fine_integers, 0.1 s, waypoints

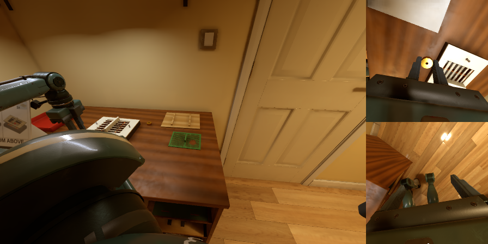R 384 -162 167, 0 0 -100, 0 -100 0, 110. L 69 678 86, 0 0 -100, 71 70 0, 27. Base. Head 45 34. Camera 92 63 413, 59 58 -56, 71 -71 0
38373,-16243,16732,-31409,23,-12,11000,6946,67775,8626,-12096,-28985,19,2701,0,0,0,7844,5951

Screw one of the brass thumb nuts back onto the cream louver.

38384,-16251,16722,-31409,29,-9,11000,9069,70318,9526,-7147,-30586,21,2151,31,-48,-8,7766,5947
